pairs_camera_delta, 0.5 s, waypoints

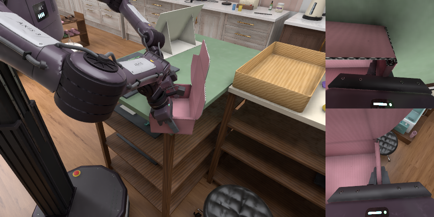R 47 72 753, 44 73 52, -6 60 -80, 9. L 62 -68 944, 48 64 60, 3 -70 71, 17. Base. Camera 544, 1 -79 -61

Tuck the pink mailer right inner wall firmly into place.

R: position x=+1 y=-2 z=+2 rotation rx=-0.4 ry=-0.2 rz=+0.0 grip=-3 | L: position x=-1 y=-2 z=-6 rotation rx=-4.5 ry=-0.3 rz=+1.9 grip=+18
